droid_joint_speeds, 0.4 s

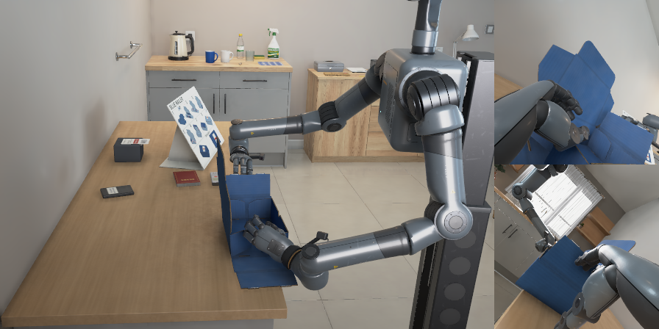R joints 32 32 -22 61 120 -88 -100, 538 -119 893, -5 67 -74, -17 72 67, 96, tips 17 -13 122, 29 105 124, 6 107 125, -18 107 121. L joints -18 13 4 93 130 -53 -50, 456 151 887, 30 -95 -8, -87 -24 -43, 23, tips 21 -30 123, 26 -70 124, 6 -70 124, -15 -70 121. Torso joints 738. Base. Camera 384 1426 1519, 9 -94 -34, -99 -10 3

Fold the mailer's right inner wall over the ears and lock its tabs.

[-0.02, 0.00, -0.01, 0.07, -0.01, 0.04, 0.04, 0.09, 0.000, 0.027, 0.004, 0.000, -0.016, 0.005, 0.000, -0.011, 0.000, 0.000, -0.011, 0.000, 0.00, 0.00, 0.00, 0.00, 0.00, 0.00, 0.00, 0.69, 0.000, 0.000, 0.000, 0.000, 0.000, 0.000, 0.000, 0.000, 0.000, 0.000, 0.000, 0.000, 0.000, 0.000, 0.000, 0.000]
